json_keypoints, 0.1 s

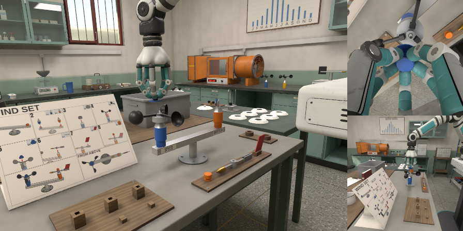R 611 210 285, 0 0 -100, -100 8 0, 19, tips 0 -18 146, 17 -6 145, 10 14 146, -10 14 145, -16 -5 146. Base. Camera -9 616 380, 77 -60 -22, -62 -79 -3
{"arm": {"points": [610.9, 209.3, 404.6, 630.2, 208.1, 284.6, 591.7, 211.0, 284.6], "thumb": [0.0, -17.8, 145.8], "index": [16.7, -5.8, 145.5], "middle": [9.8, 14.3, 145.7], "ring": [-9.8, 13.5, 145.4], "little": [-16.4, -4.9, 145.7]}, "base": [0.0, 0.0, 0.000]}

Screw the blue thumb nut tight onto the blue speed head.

{"arm": {"points": [615.2, 192.4, 389.4, 627.5, 192.8, 269.4, 603.9, 190.8, 269.3], "thumb": [0.0, -3.9, 137.9], "index": [-1.1, 1.0, 133.8], "middle": [-0.8, -1.7, 133.8], "ring": [1.4, -2.4, 134.3], "little": [2.7, 0.1, 134.6]}, "base": [0.2, 0.0, 0.000]}
